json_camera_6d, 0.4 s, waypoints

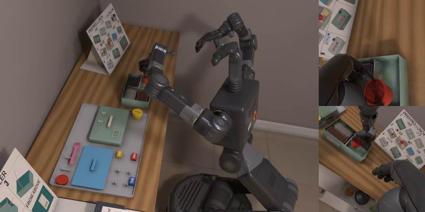R 265 -296 2089, -12 77 63, -99 -16 1, 96, tips 15 -12 123, 21 106 124, 4 106 125, -13 107 122, -28 104 102. L -67 -164 2147, -14 89 44, 48 45 -75, 27, tips 15 -18 124, 15 -74 125, 6 -45 63, -10 -42 56, -22 -42 51. Base. Camera 1321, 12 -77 -62
{"right": {"position": [0.265, -0.296, 2.089], "rotation": [-0.110, 0.617, -0.779, -0.987, -0.163, 0.010], "gripper": 0.096, "thumb": [0.015, -0.012, 0.123], "index": [0.021, 0.106, 0.124], "middle": [0.004, 0.106, 0.125], "ring": [-0.013, 0.107, 0.122], "little": [-0.028, 0.104, 0.102]}, "left": {"position": [-0.067, -0.164, 2.147], "rotation": [0.865, -0.104, 0.491, 0.481, 0.453, -0.751], "gripper": 0.027, "thumb": [0.015, -0.018, 0.124], "index": [0.015, -0.074, 0.125], "middle": [0.006, -0.045, 0.063], "ring": [-0.010, -0.042, 0.056], "little": [-0.022, -0.042, 0.051]}, "base": [0.000, 0.000, 0.000]}

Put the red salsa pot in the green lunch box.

{"right": {"position": [0.265, -0.296, 2.089], "rotation": [-0.110, 0.617, -0.780, -0.987, -0.163, 0.010], "gripper": 0.096, "thumb": [0.015, -0.012, 0.123], "index": [0.021, 0.106, 0.124], "middle": [0.004, 0.106, 0.125], "ring": [-0.013, 0.107, 0.122], "little": [-0.028, 0.104, 0.102]}, "left": {"position": [-0.072, -0.158, 2.148], "rotation": [0.866, -0.112, 0.487, 0.479, 0.463, -0.746], "gripper": 0.011, "thumb": [0.016, -0.033, 0.121], "index": [0.017, -0.060, 0.122], "middle": [0.006, -0.044, 0.064], "ring": [-0.010, -0.041, 0.057], "little": [-0.021, -0.041, 0.051]}, "base": [0.000, 0.000, 0.000]}
